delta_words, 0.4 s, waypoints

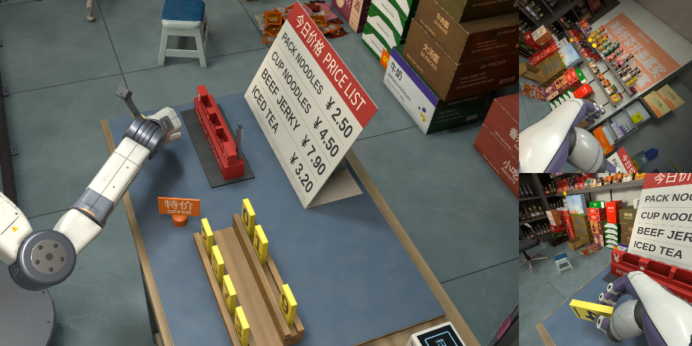R -211 985 1039, -46 74 49, 73 0 69, 6, tips 16 34 124, 24 55 125, 8 55 125, -10 40 58, -21 39 53. L -399 684 1216, 98 -12 -14, -14 5 -99, 96, tips 15 12 123, 21 -106 124, 4 -106 125, -13 -107 122, -28 -104 102. Camera 1069, 4 74 67, 100 -5 0

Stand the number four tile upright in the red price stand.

R right 6 up 8 away 5 tipnear 3 cw 1 tipright 3 close 6t502527488i497487494m497486492r499501498l500501499 L near 1
